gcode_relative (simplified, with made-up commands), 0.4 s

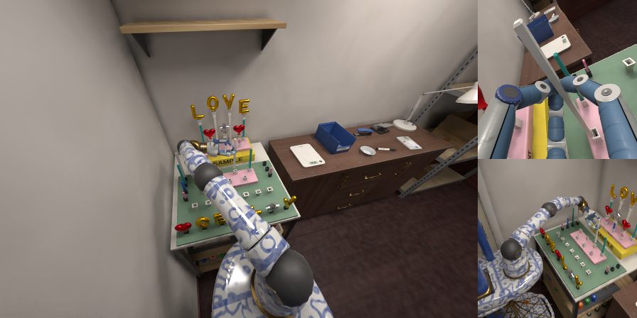R 649 0 241, -3 -97 -24, -53 22 -82, 2, tips 0 -8 145, 11 7 146, -6 1 144. Base. Head -14 45. Camera 19 131 813, 68 -17 -71, -24 -97 0

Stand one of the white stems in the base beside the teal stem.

G91 G1 X0.6 Y0.3 Z-7.3 A-1.0 B1.6 C-0.8 S3.8
